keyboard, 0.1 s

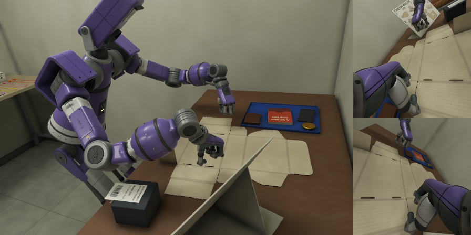R 59 543 746, -4 100 -2, 80 4 60, 7, tips 16 21 106, 21 42 64, 6 44 74, -10 40 67. L 170 543 1087, -2 100 3, -29 -3 96, 7, tips 17 -21 106, 20 -42 63, 7 -44 74, -10 -40 67. Base. Camera 611, -5 43 90, 99 11 0

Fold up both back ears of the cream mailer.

R> d15 f12 s13 L> d20 f12 w1 x1
